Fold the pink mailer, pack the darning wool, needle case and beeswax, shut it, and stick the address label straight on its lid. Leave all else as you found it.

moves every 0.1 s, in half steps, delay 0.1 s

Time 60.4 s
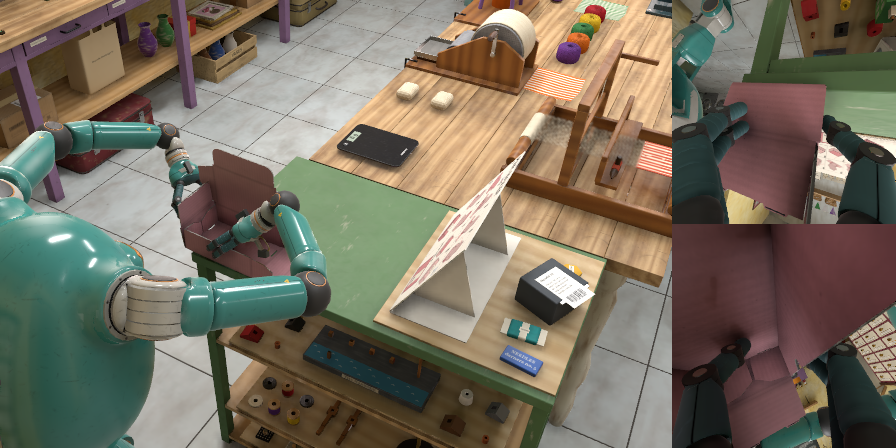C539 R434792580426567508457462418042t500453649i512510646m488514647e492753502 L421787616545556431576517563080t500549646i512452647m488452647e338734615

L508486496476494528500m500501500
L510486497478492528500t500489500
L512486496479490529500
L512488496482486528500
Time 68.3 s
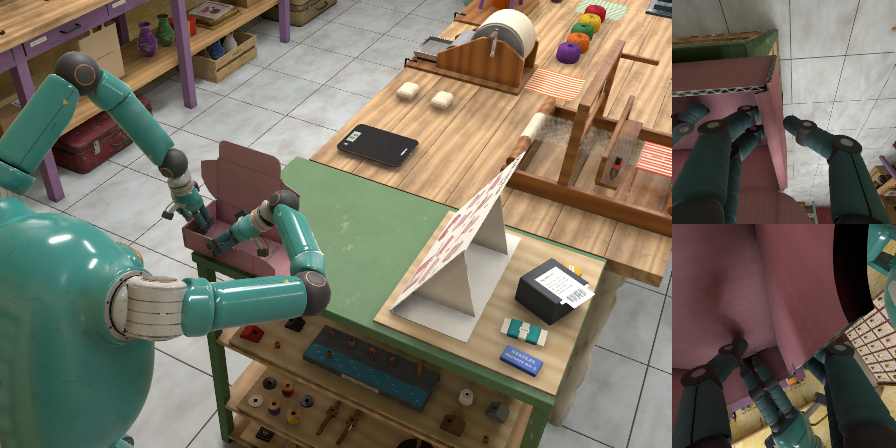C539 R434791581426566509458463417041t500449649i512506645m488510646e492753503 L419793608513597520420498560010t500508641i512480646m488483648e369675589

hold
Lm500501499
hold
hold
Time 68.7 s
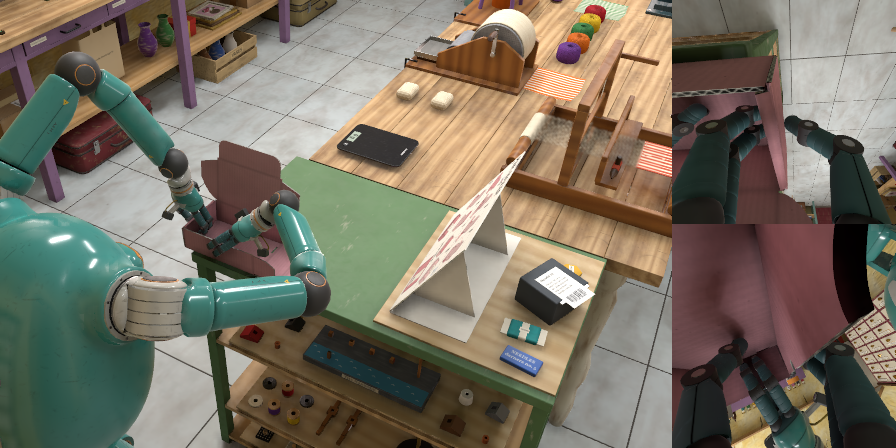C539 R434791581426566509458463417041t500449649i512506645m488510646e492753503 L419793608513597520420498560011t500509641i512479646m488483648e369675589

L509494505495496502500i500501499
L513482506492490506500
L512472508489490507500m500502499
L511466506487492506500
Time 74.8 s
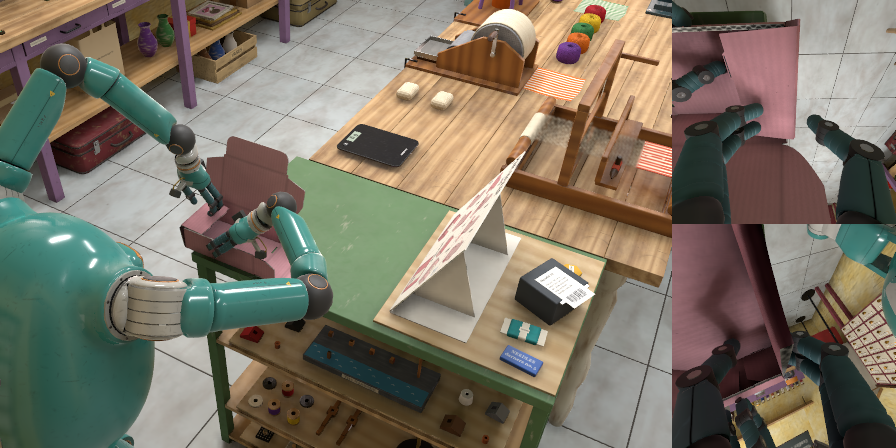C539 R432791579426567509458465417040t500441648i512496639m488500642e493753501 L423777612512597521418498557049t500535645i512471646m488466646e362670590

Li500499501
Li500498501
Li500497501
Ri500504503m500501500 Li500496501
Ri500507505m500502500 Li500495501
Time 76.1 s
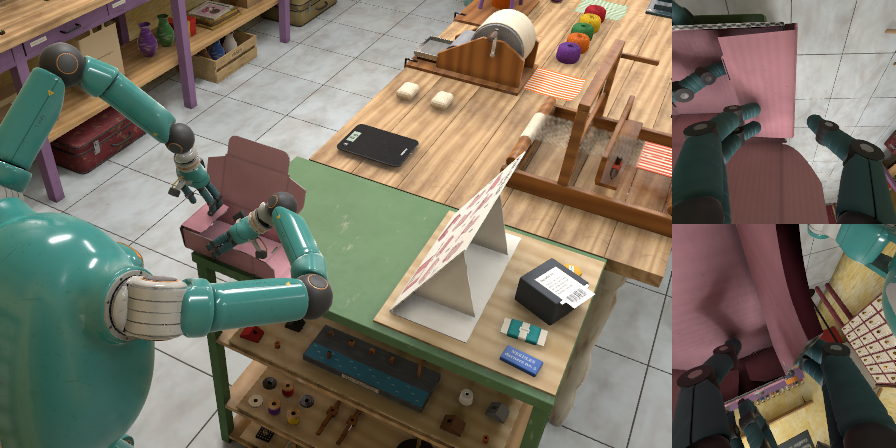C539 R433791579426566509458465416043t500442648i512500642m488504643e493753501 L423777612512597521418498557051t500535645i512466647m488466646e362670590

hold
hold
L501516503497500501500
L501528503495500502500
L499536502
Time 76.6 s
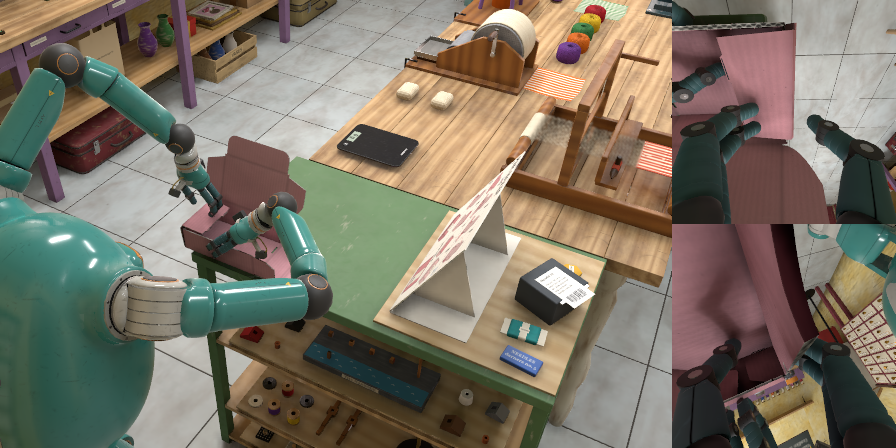C539 R432791579426566509458465416043t500442648i512500642m488503642e493753501 L424779612513597519418500557053t500535645i512463646m488466646e362672591

L497542503496498505500i500502501
L494548504
L490554505i500502503
L490552505
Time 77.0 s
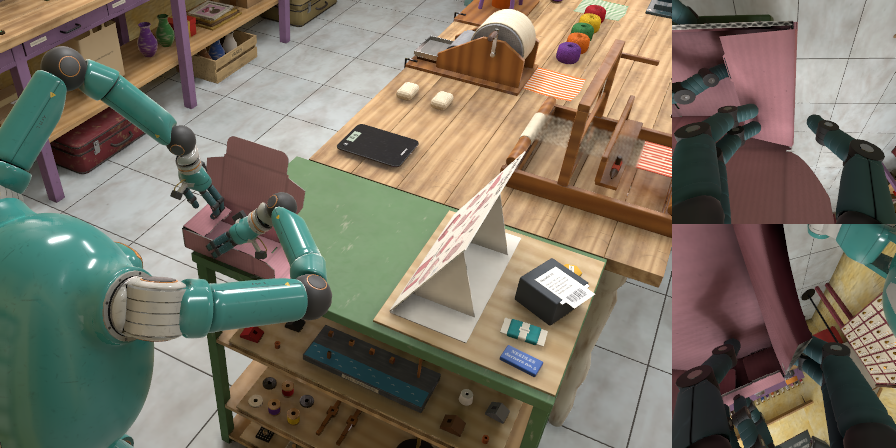C539 R432791579426566510458465416043t500441648i512500642m488502642e493753501 L425781611515598516418504556052t500535645i512465642m488466646e362674593

Li500501506
Li500501507
Li500500508
L485542507t500505500i500495509m500495500
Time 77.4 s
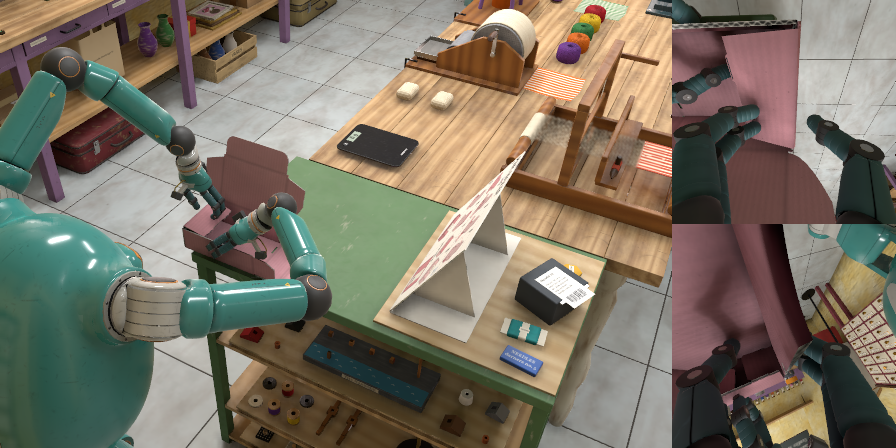C539 R432791579426566510458465416043t500441648i512500642m488502642e493754501 L425781611516598515418505556051t500535645i512467642m488466646e361675594

L485520507t500513500i500485508m500487500
L484496509506502513500t500514500i500479507m500486500
L480486510507512505500t500511500i500480504
Rm500497499 L475480512506522494500i500483501e445486513
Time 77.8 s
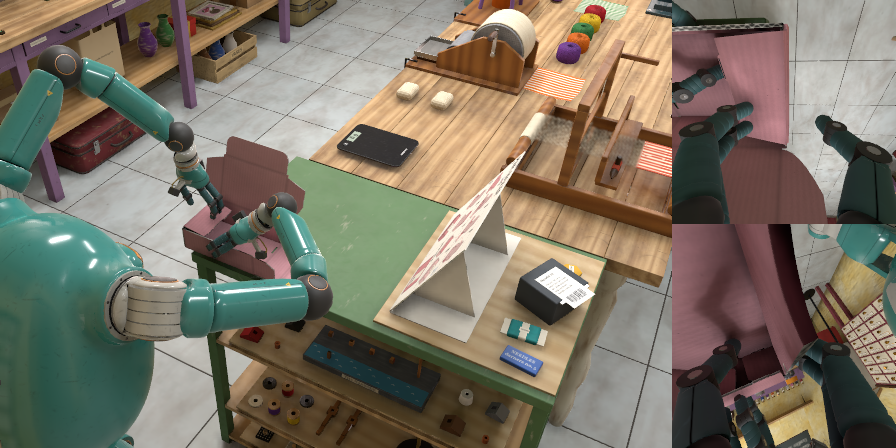C539 R433791579426566510458465416042t500442648i512500642m488503642e494754501 L422779612514598515419503559079t500548646i512449650m488454646e358673594

Rm500495499 L471480517505528487500e412504533
Rm500493498 L469492517501530484500i500497499e407518538
Rm500490497 L469506517500532483500i500500499e406534539
Rm500488495 L471502517500532483500i500506499e400544537
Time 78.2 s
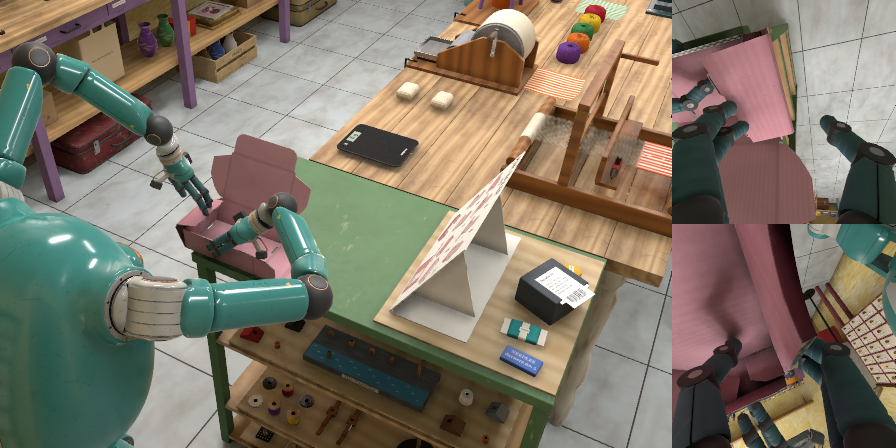C539 R433791579426566509458464417042t500442648i512500642m488503643e493753501 L415775616529595512435511575086t500550646i512442649m488452646e338676602

Rm500487493 L474508519498532482500i500507498e410554533
L478512520498532482500i500507498e419552525
L483516518498532482500i500506498e434550520
L488512517498532480500i500505499
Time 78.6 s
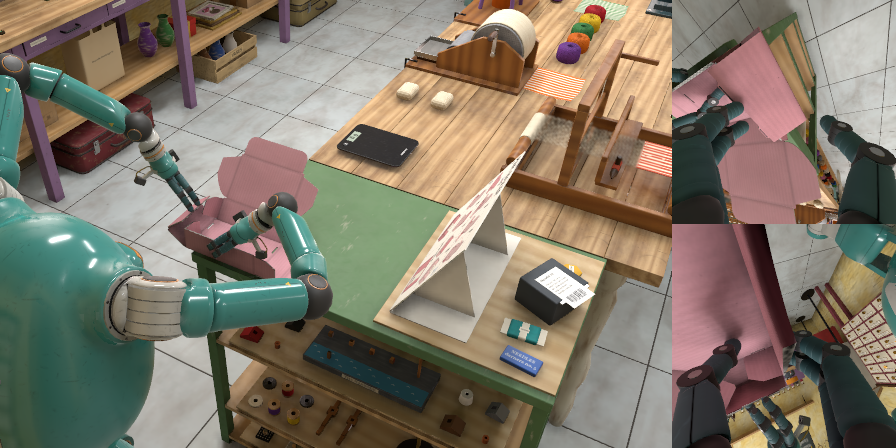C539 R433791579426567509458464417041t500442648i512500642m488500642e493753501 L410776619543590502456519588082t500550646i512450647m488452646e321687608

L490518516498532482500
L494518517498532482500
L496520518498532480500
L496522518498532480500
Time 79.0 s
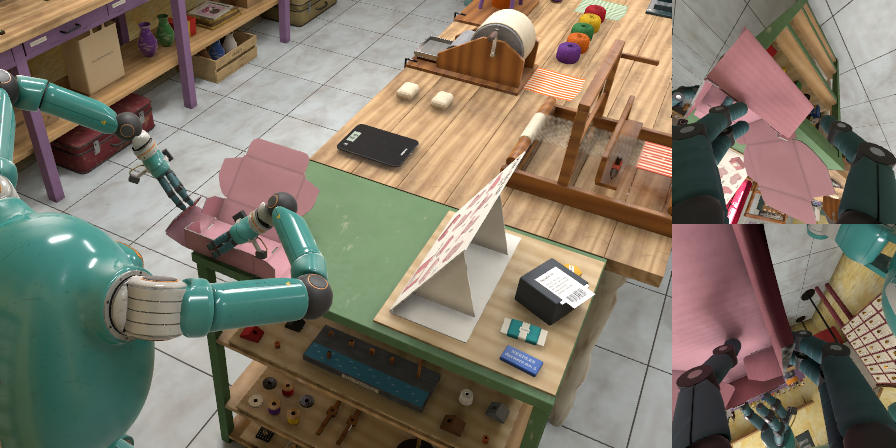C539 R433791579426566509458464417041t500442648i512500642m488500642e493753501 L408780622554584489481524595081t500550646i512452646m488452646e312699611

L496522518500530481500
L499520516500532481500
L505520516500532481500
L510520514498532480500i500500501
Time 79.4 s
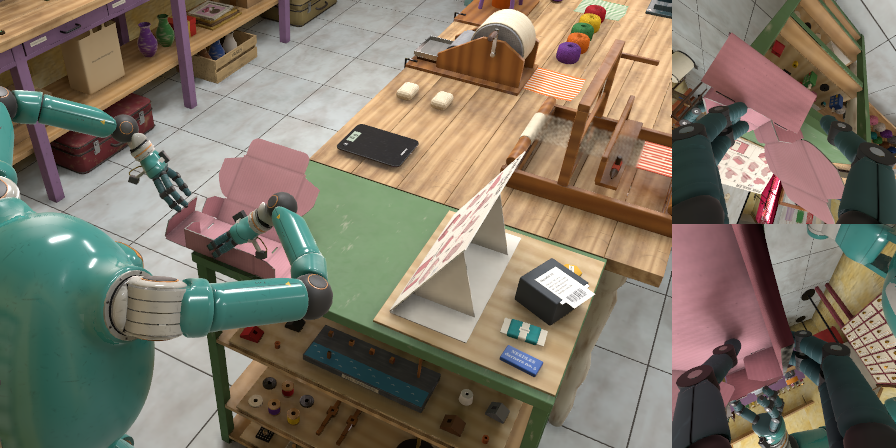C539 R433791579426566509458464417041t500442648i512500642m488500642e493753501 L407783625560576476507526596081t500550646i512452646m488452646e309710612

L515520512498532480500
L522518510500530481500
L529518508500530481500
L534518505498532480500i500502500
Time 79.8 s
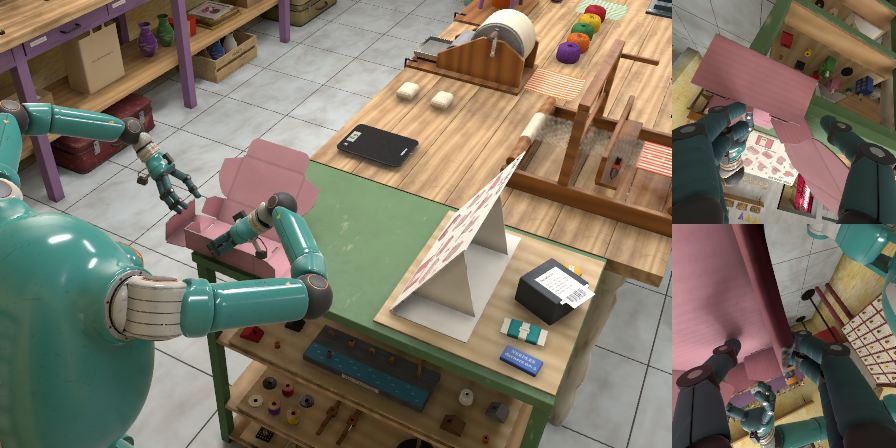C539 R433791579426566509458464417041t500442648i512500642m488500642e493753501 L411786626563567460532524592081t500550646i512451647m488452646e314721615

L537516504498532482500i500501500
L535516504500528483500
L522510503499516489500
L509506503i500499500
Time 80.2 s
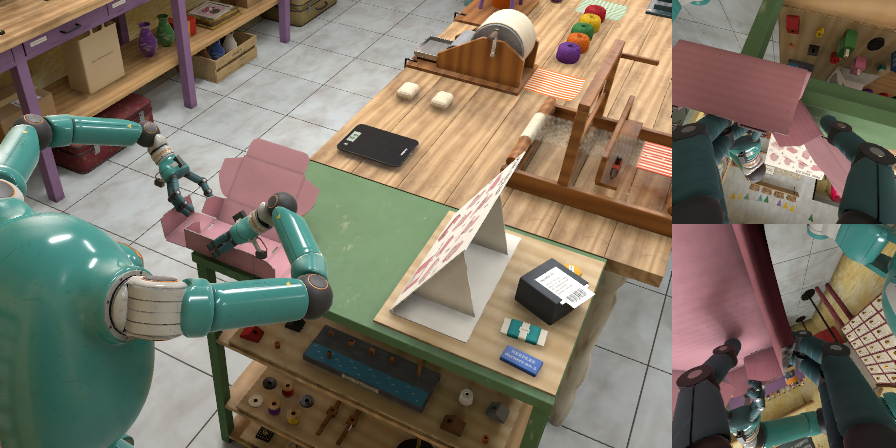C539 R433791579426566509458464417041t500442648i512500642m488500642e493753501 L418789626561559447552520583081t500550646i512452647m488452646e324730616

hold
L501504503500500500500
hold
hold
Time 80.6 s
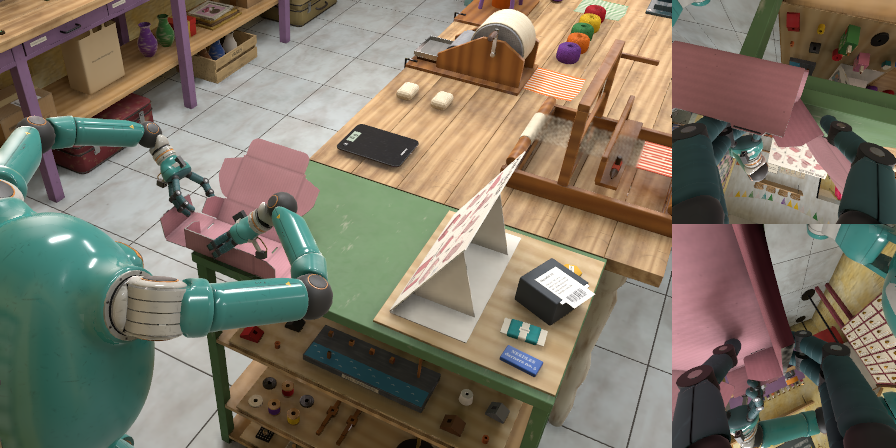C539 R433791579426566509458464417041t500442648i512500642m488500642e493753501 L417789626561559447552520583081t500550646i512451647m488452646e324730616

L502478501
L501452498
L500438500
L497442501
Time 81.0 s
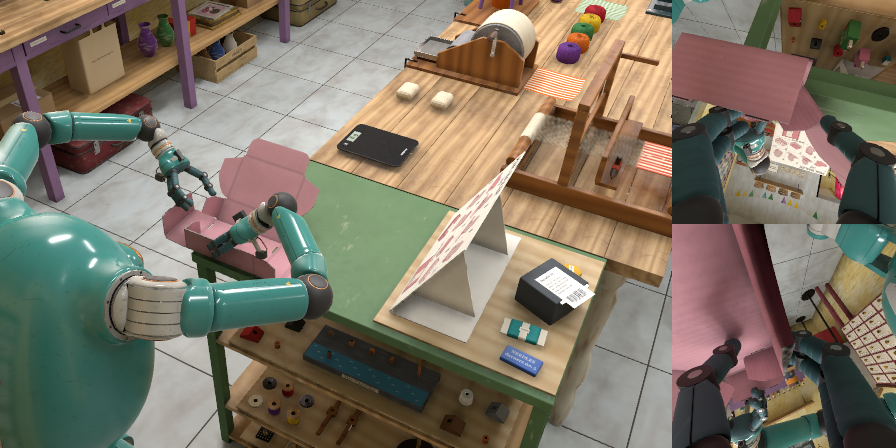C539 R433791579426566509458464417041t500442648i512500642m488500642e493753501 L417778626561559447552520583081t500550646i512451647m488452646e322726616

L480452510
L459466520
L441498530
L435536535e474508495
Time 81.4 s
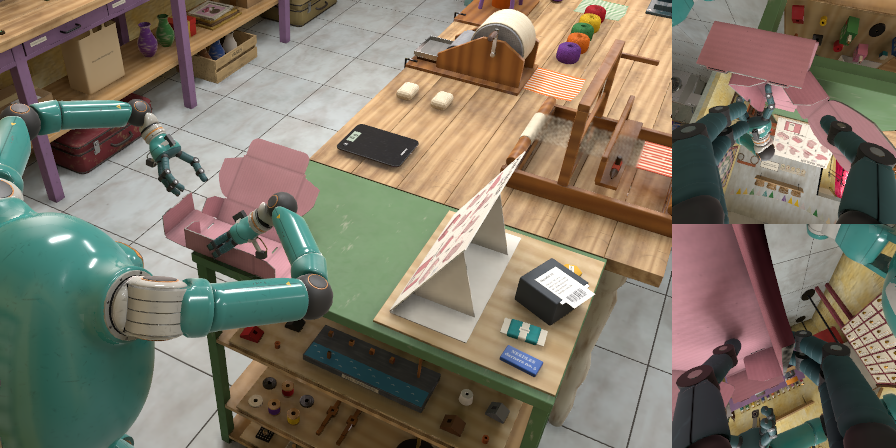C539 R433791579426566509458464417041t500442648i512500642m488500642e493753501 L409773629561559448552520583081t500550646i512451647m488452646e316722615

L452574528
L481588517
L495564507
L501524504
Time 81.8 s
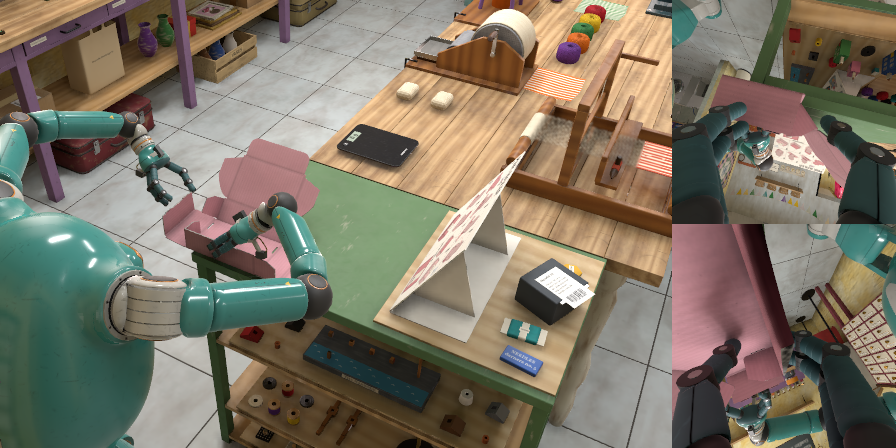C539 R433791579426566509458464417041t500442648i512500642m488500642e493753501 L402788633561559447552520583081t500550646i512451647m488452646e316729615

hold
hold
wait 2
L504500501
hold
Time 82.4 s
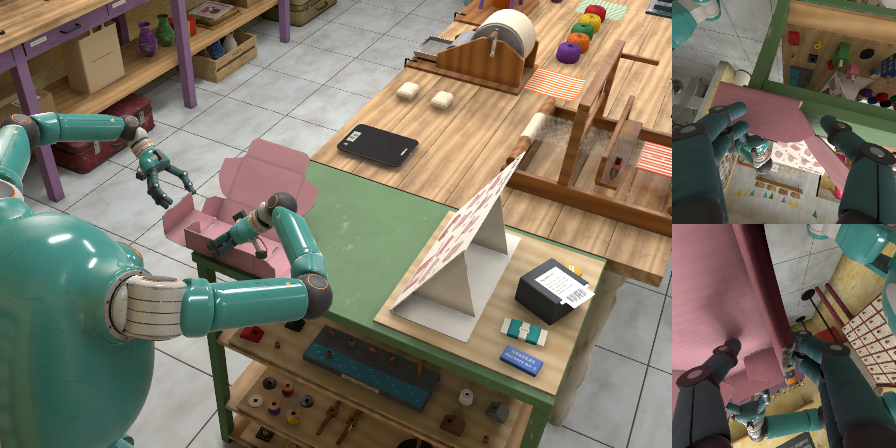C539 R433791579426566509458464417041t500442648i512500642m488500642e493753501 L402788633561559447552520583081t500550646i512451647m488452646e316728615

hold
hold
Rt500499500i500515504m500516505
Rt500499500i500514503
Rt500499500i500514503m500517505
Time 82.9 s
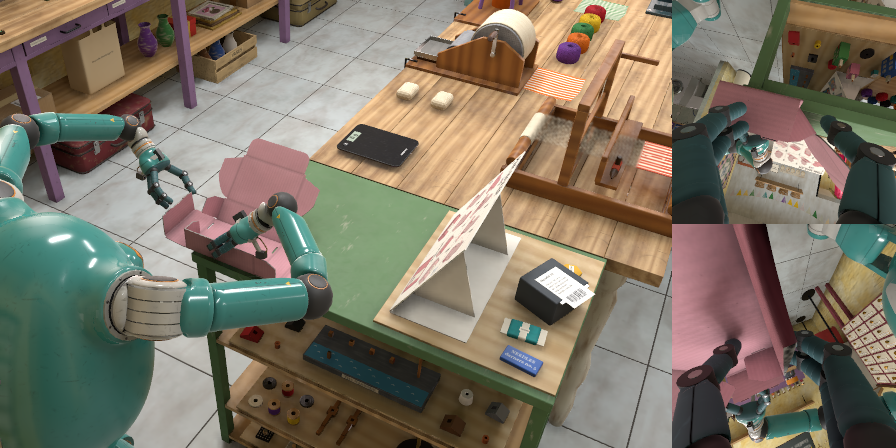C539 R433791579426567509457464417049t500443648i512509645m488510646e493753501 L402788633561559447552520583081t500550646i512451647m488452646e316728615

Rt500499500i500514502m500516502
Ri500512502m500513500
Rm500512499
Rm500510498
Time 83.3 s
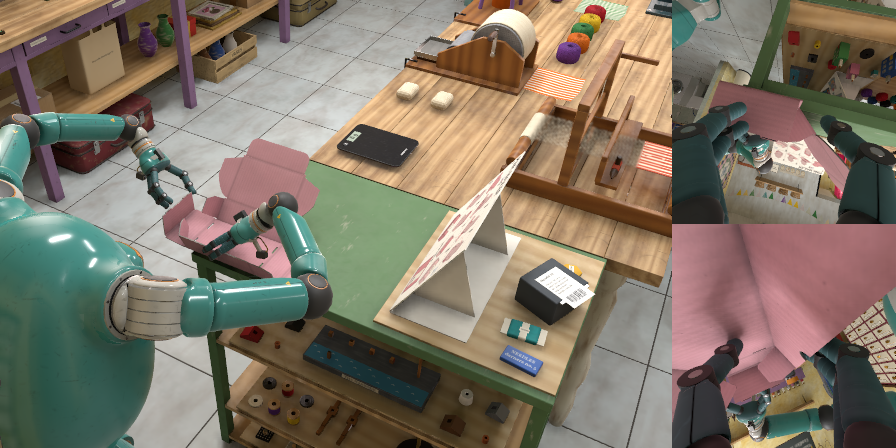C539 R433791579426566510457464417064t500444648i512522647m488528648e493753501 L402788633561559447552520583081t500550646i512451647m488452646e316728615

hold
hold
hold
hold
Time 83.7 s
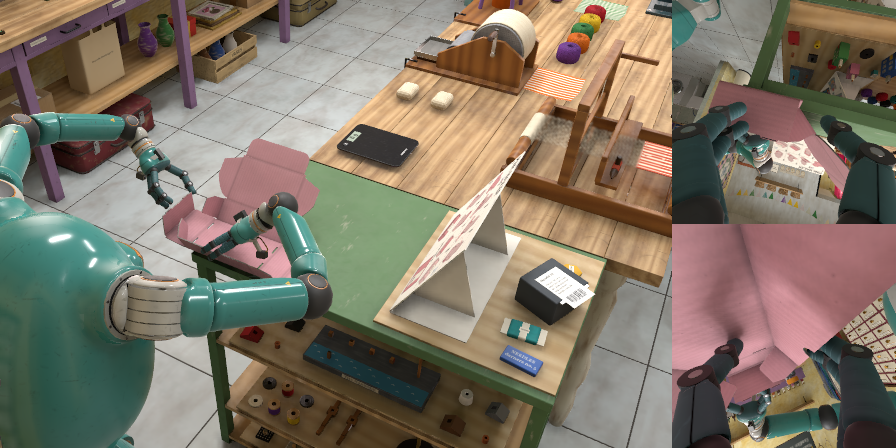C539 R433791579426566510457464417068t500444648i512524647m488534646e493753501 L402788633561559447552520583081t500550646i512451647m488452646e316728615

L504510501503500499500
L502546505513502494500
L506582506523504489500
L520586496524502487500
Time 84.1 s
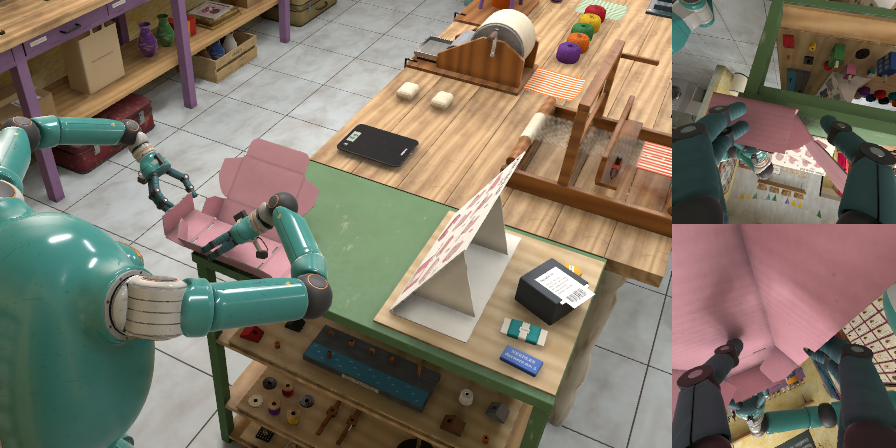C539 R433791579426566510457464417068t500444648i512524647m488535646e493753501 L402797634563561451554510583081t500550646i512451647m488452646e316733614

L539566486518502489500
L548528478
L551496475
L540470482497502503500
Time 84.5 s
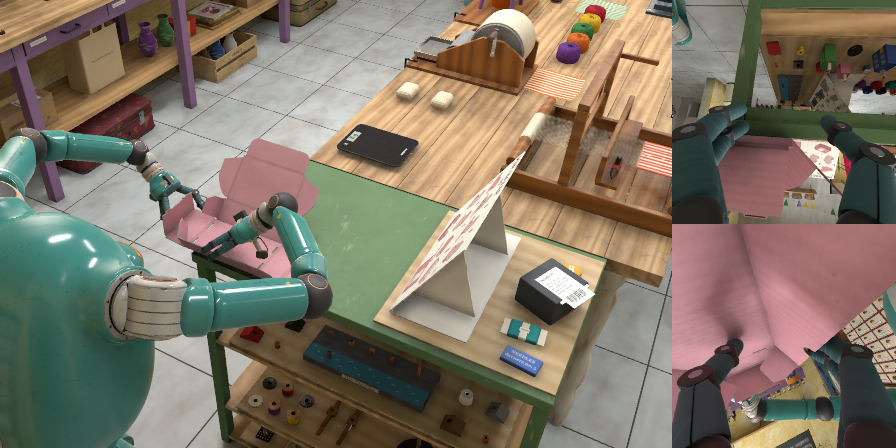C539 R433791579426566510457464417068t500444648i512524647m488535646e493753501 L411804630565561456556501583081t500550646i512451647m488452646e319737614

L530464487492506506500
L532472492489516509500
L536486493487524508500
L536496493496530501500
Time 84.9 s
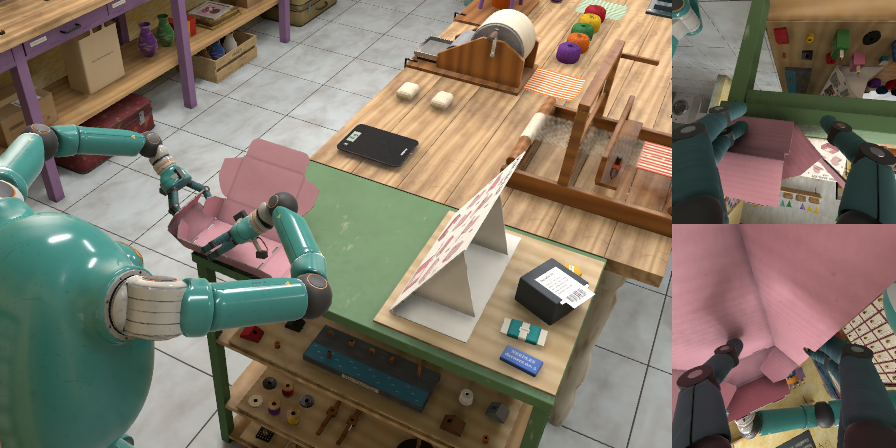C539 R433791579426566510457464417068t500444648i512524647m488535646e493753501 L419798627555560443566510574082t500550646i512451647m488451646e330736615

L530500491503532491500
L524496491507532486500m500501501
L516488491506530483500
L504478482507520481500
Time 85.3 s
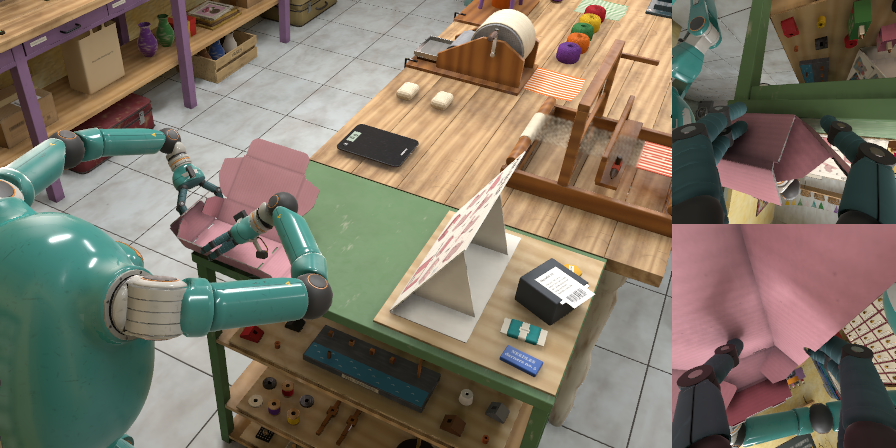C539 R433791579426566510457464417068t500444648i512524647m488535646e493753501 L422796625548558434580501559082t500550646i512451647m488451647e343740613

L491470471507508486500m500501500e445474511
R503534486 L483470464504494495500e426464512
L486472461497488503500
L492484474497490503500t500497500m500499500
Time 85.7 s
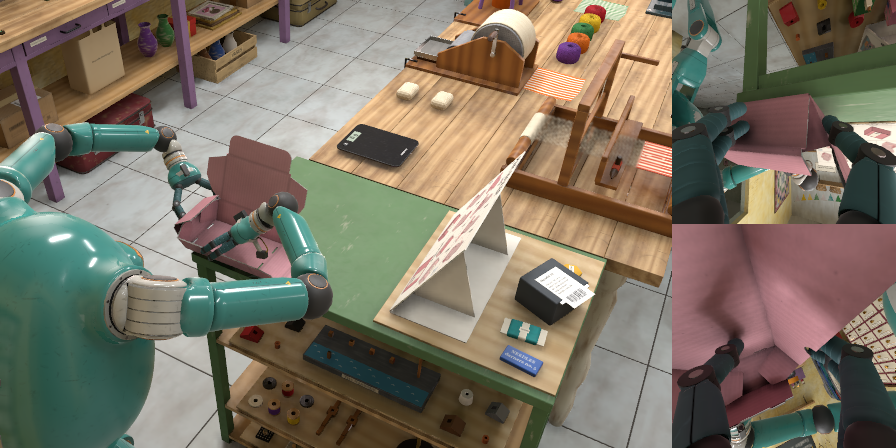C539 R433791579426566509457464417067t500445648i512524647m488536646e493753501 L419791618551558436580495560084t500553645i512451647m488452647e331734615

L498496489497496501500
L501500496t500495500
Lt500494500
Ri500491500m500490500 Lt500493500
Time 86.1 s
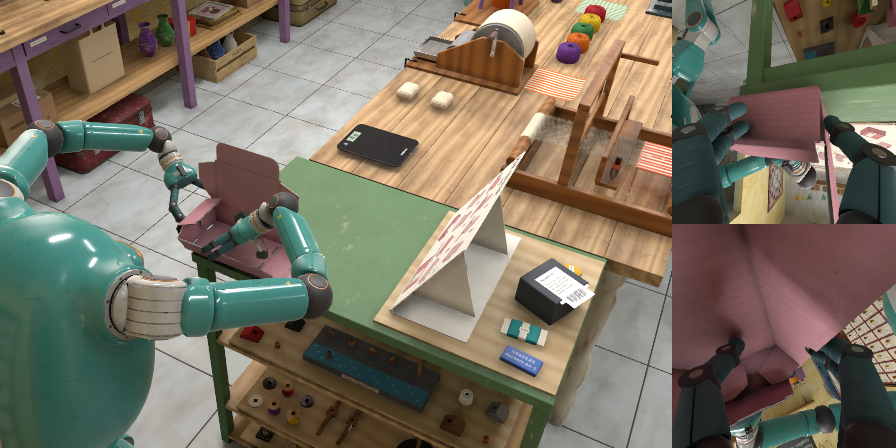C539 R433791579426566510457464417067t500446648i512524647m488536646e493753501 L419790617552557437579496561085t500553645i512451647m488452647e329733615

Ri500485498m500488502 Lt500493500
Ri500485497m500488501 Lt500493500
Ri500484496 Lt500492500
R502534488483502500500i500483494m500493500
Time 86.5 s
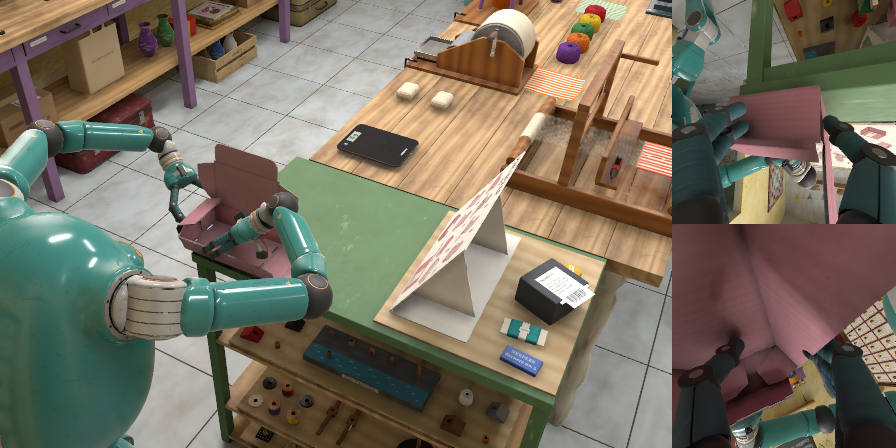C539 R433791579426566509457464417057t500445648i512513646m488526648e493753501 L419790617552557437579496561083t500552645i512451647m488452647e329733615

Ri500483493m500493500 Lt500492500
Ri500482491 Lt500492500
hold
hold
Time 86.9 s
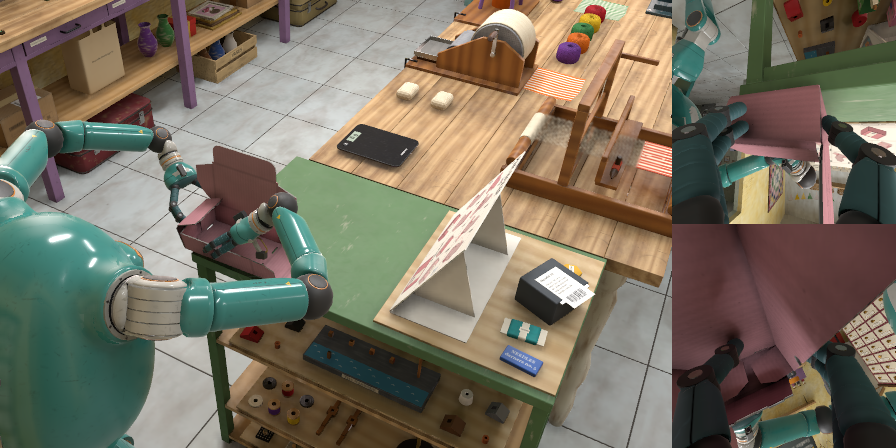C539 R433791579426567510457464417050t500444648i512504643m488520648e493753500 L419790617552557437579496561082t500550645i512451647m488451647e329733615

hold
hold
Ri500493494m500493498 Lt500492501
Ri500489492m500480492
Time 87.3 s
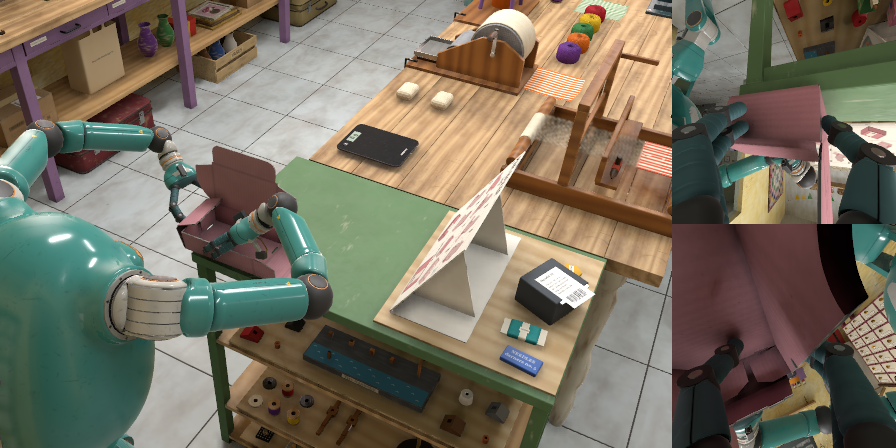C539 R433791579426567510457464417049t500444648i512503643m488519648e493753500 L419790617552557437579496561082t500550645i512451647m488451647e329733615

Rm500480492
Rm500483492 Lt500493500
Rm500482489
Ri500492494m500482489
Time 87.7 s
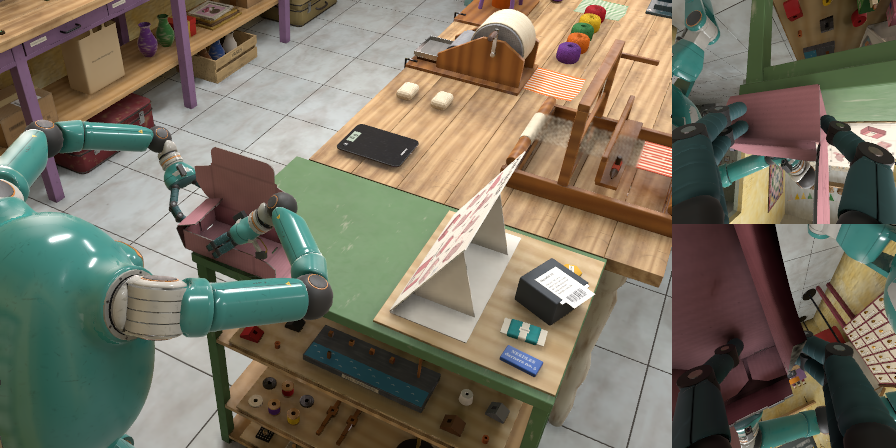C539 R433791579426567510457464417040t500444648i512499640m488504642e493753500 L419790617552557437579496561081t500549646i512451647m488451647e329733615

Ri500492494m500482489 Lt500494499m500500499
hold
hold
Lm500501500
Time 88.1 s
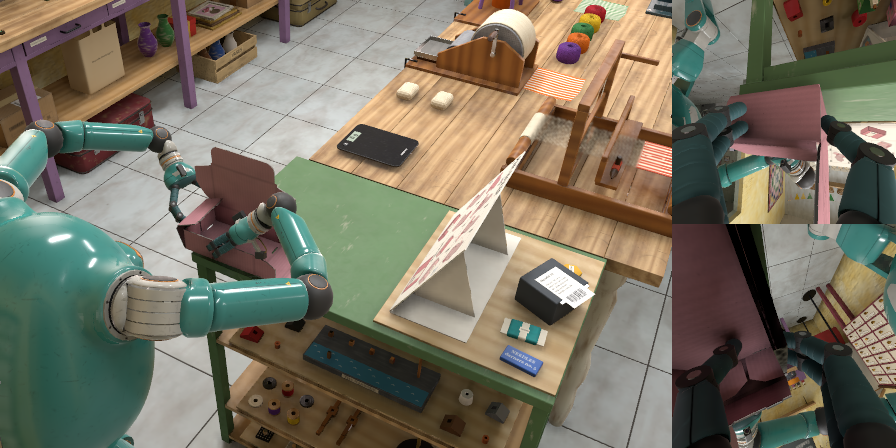C539 R433791578427567510457465417039t500443647i512497638m488501641e493753500 L419790617552557437579496561081t500549645i512451647m488451646e329733615

Lt500494500
hold
Ri500506505m500507505
Ri500509506m500509506
Ri500510507m500511506 Lm500501501
Ri500509505m500511505
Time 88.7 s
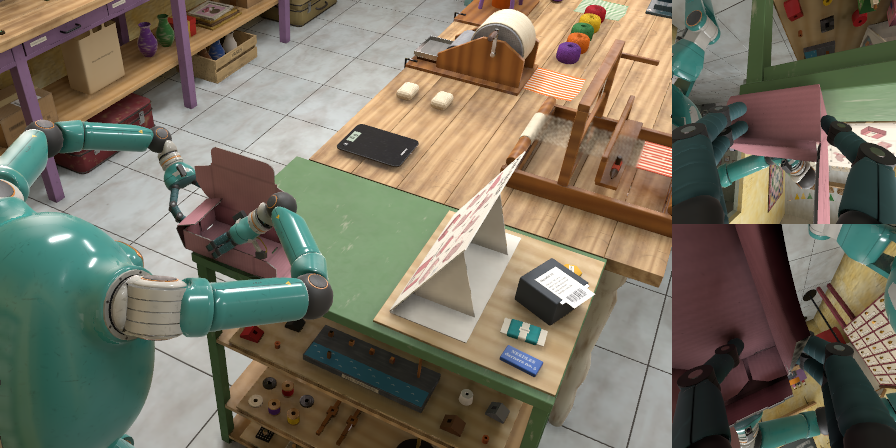C539 R433791579426567510457465417047t500446648i512506644m488512648e493753501 L419790617552557437579496561081t500549645i512451647m488451646e329733616

Ri500504503m500503502
Rt500497499i500498499m500494498
Lm500502500
hold
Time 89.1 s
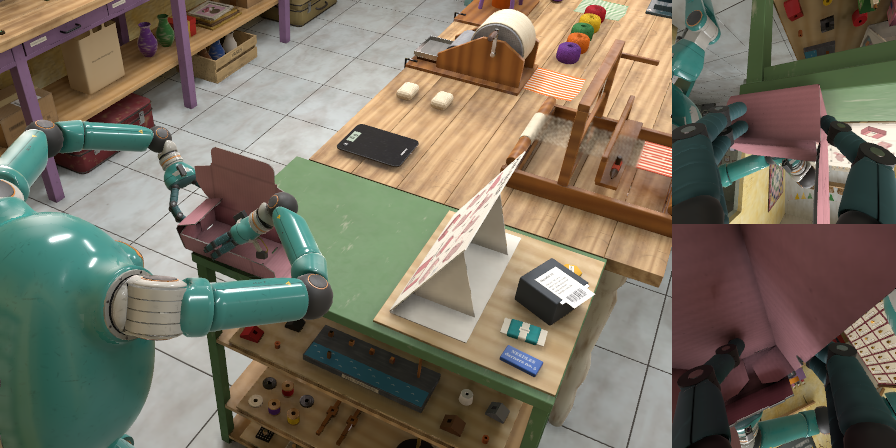C539 R433791579426567510457464417049t500445647i512508645m488515649e493753501 L419790617552557437579496561081t500549645i512451647m488451647e329733615

hold
hold
Ri500487492m500485493 Lt500495500m500502500
hold
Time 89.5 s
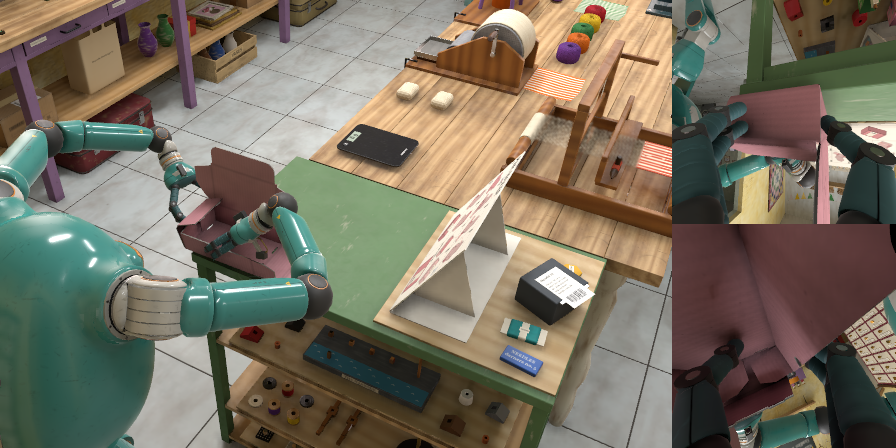C539 R433791579426567510457464417045t500445647i512504643m488510647e493753501 L419790617552557437579496561081t500549645i512451647m488451647e329733615

Ri500488493
Rm500491495 Lt500495501
hold
Rm500493497
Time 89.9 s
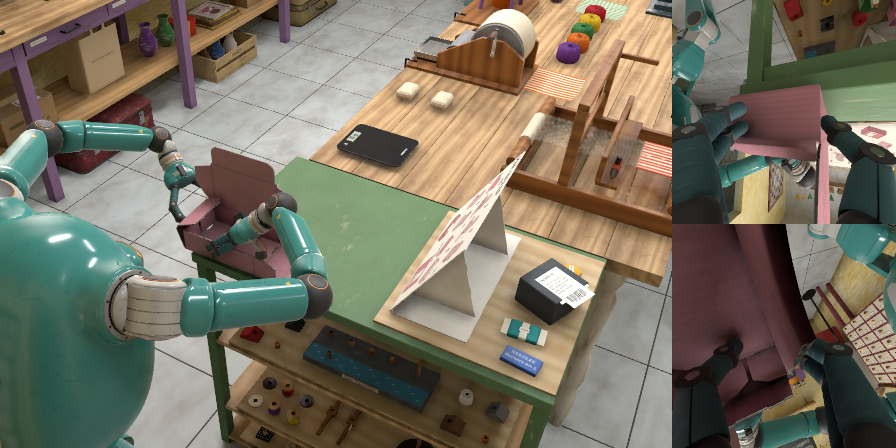C539 R433791579426567510457464417041t500444647i512500641m488505644e493753500 L419790617552557437579496561081t500550646i512451647m488451647e329733615

Lt500495500m500503500
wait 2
L504498495490490509500
L507494492481480517500
L507490492478480520500
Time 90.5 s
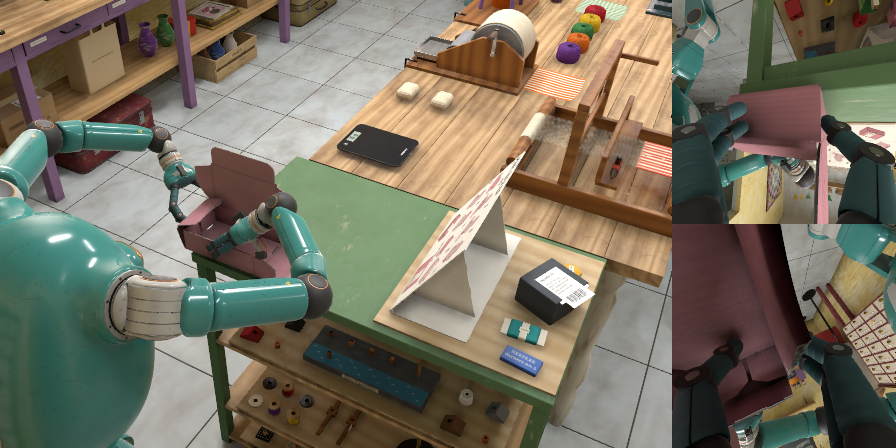C539 R433791579426567510457464417041t500444647i512500641m488505644e493753501 L419789616553557437576501565081t500550646i512451647m488452646e328732616

L508490494477482524500
L510488495476482526500
L510488495478482526500
L510490495479482524500m500501501
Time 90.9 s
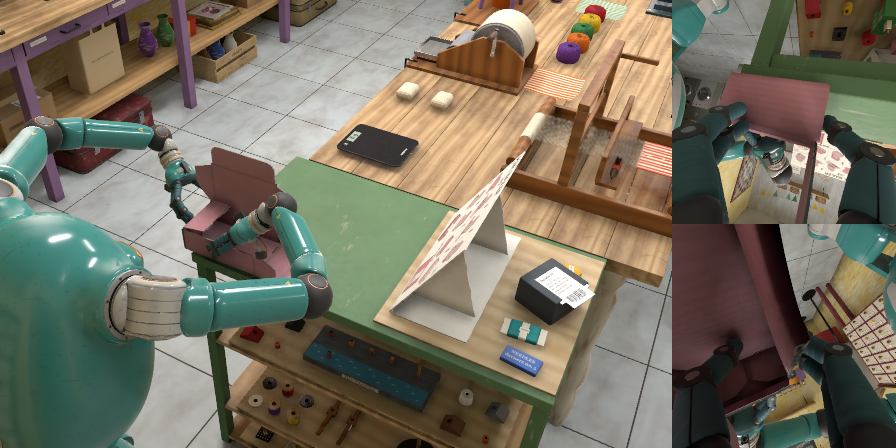C539 R433791579426567510457464417041t500444647i512500641m488505644e493753501 L421786615553556436563524574081t500550646i512451647m488453646e330729616

L512492496478480520500
L513494494482474515500t500494499i500501500m500499500
L513496492490468511500m500498500
L515500488497464508500t500493500
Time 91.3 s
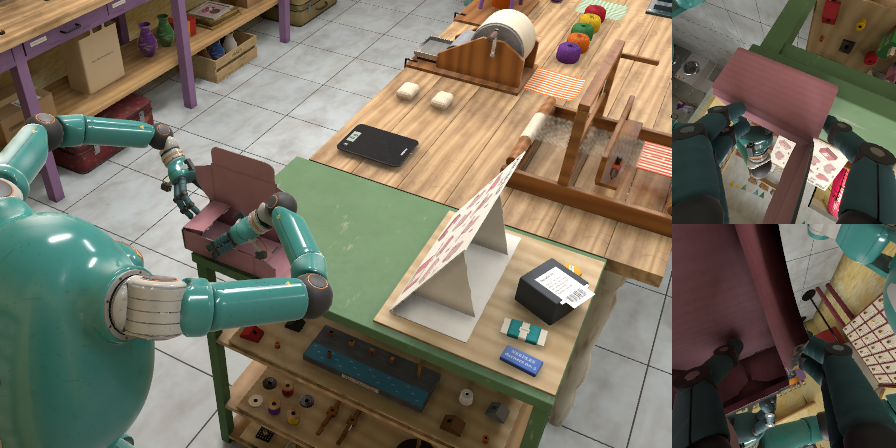C539 R433791579426567509457464417041t500445647i512500641m488505644e493753501 L423784615557554438545542579082t500551645i512450647m488453647e327727616

L515504486504464506500t500493500
L513508486511466506500i500503500
L513510486515468505500
L513512486521470507500
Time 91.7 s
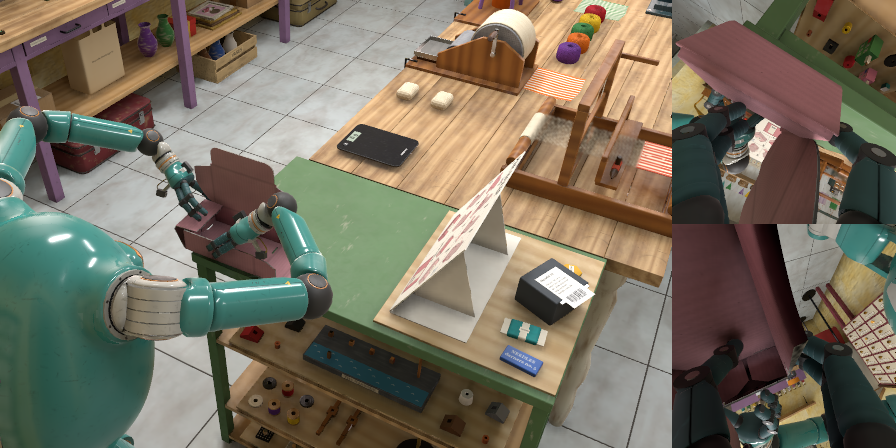C539 R433791579426567509457464417041t500445647i512500641m488505644e493753501 L426784613569560458522538590081t500550645i512451647m488452647e319720615

L512514485524476510500e514432496
L512520485527484514500e542416495
L508522488528490516500t500493501i500504501
L501520492519494511500
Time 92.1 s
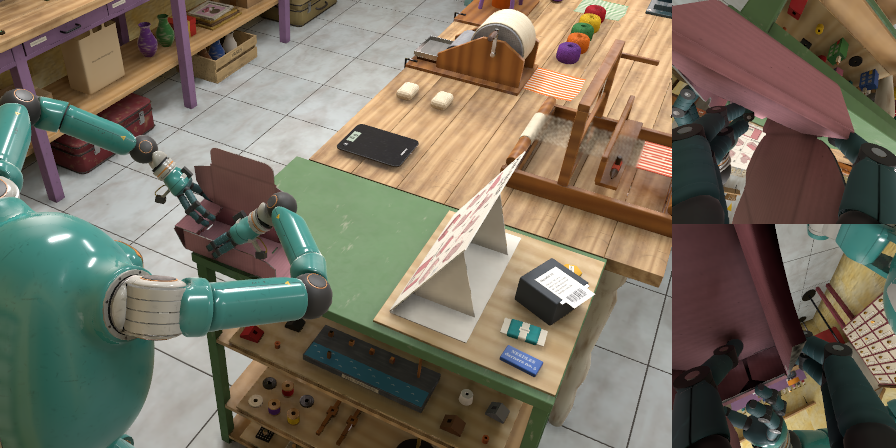C539 R433791579426567509457464417041t500445647i512500641m488505644e493753501 L428785611570569481505522597082t500550645i512451646m488452647e326704614

Lt500493501
Lt500492501i500505501
hold
L497512497501504504500t500495500i500504500m500501499
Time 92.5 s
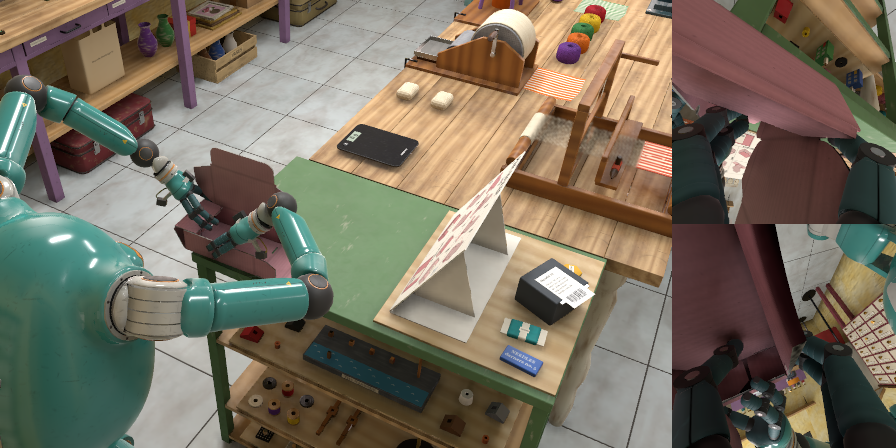C539 R433791579426567509457464417040t500445647i512500641m488505644e493753501 L429786611569571486502517598083t500550646i512449646m488452647e327701613

L498506499489500502500t500493500i500506500m500504500
L499500502477496500500t500490500i500509500m500506500
L500494506468496500500t500491500i500506500
L499490508463500498500t500499500i500498500m500497500
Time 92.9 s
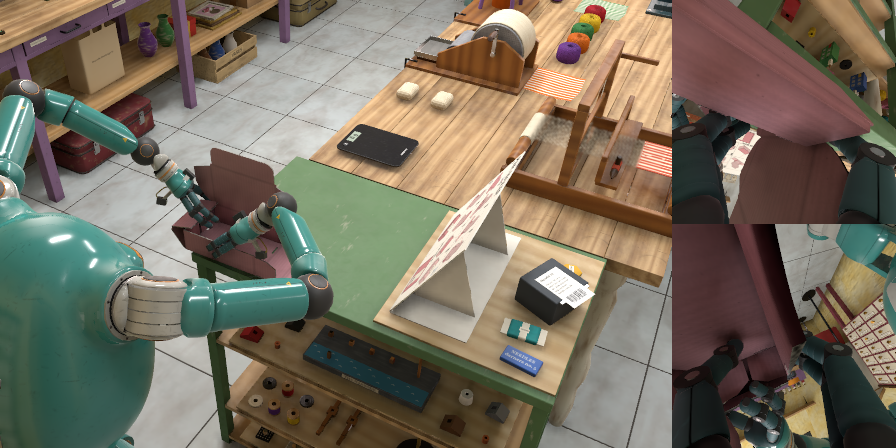C539 R433791579426567509457464417040t500445647i512500641m488505644e493753501 L429784612570568478500531595076t500549646i512456646m488456647e323708615

L497488509463506498500
L494484513465512498500
L492484516468520500500t500498500
L488486521473524499500
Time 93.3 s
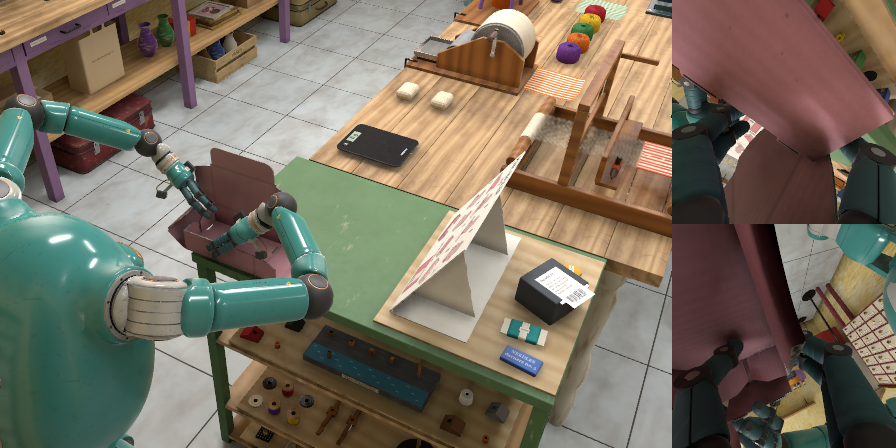C539 R433791579426567509457464417040t500445647i512500641m488505644e493753501 L427781613569560459506552585083t500552645i512452646m488452647e323718616

L480488527477526498500t500497500
L472488533484526499500t500496500
L463490534493522495500t500496500
L457494532505518491500
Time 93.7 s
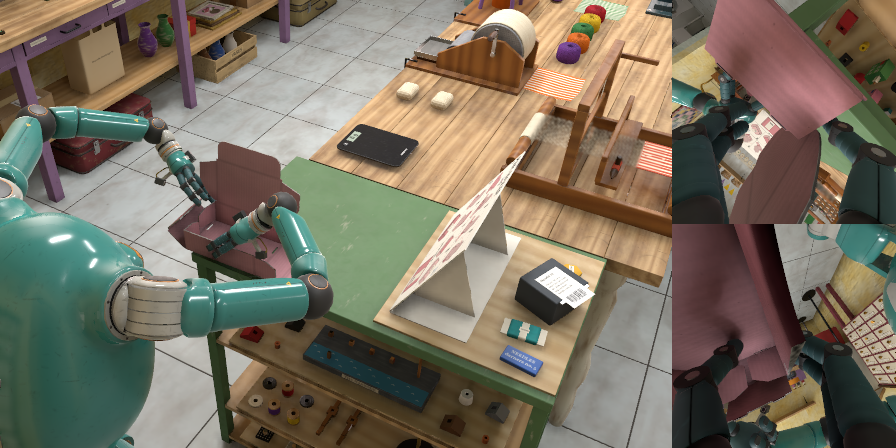C539 R433791579426567509457464417040t500444647i512500641m488505644e493753501 L422777618559552438522563574081t500550645i512452646m488452647e328724616

L453500530517512487500t500500501
L454504529524508485500t500501500
L462510525527508484500
L473514518529510483500
